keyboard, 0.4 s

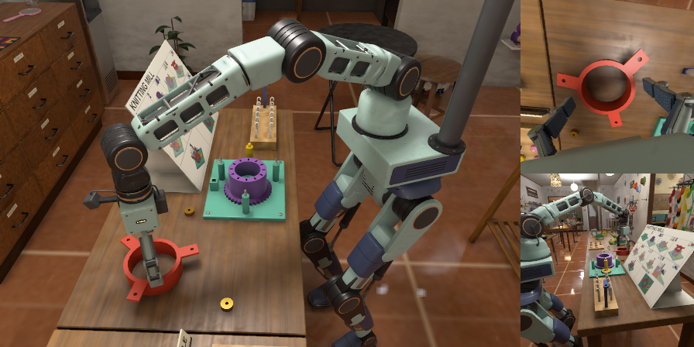R -227 663 537, 0 100 0, -33 0 94, 138. Base. Camera 1573, 0 63 78, 100 0 0

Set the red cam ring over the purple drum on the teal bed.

> f22 s1
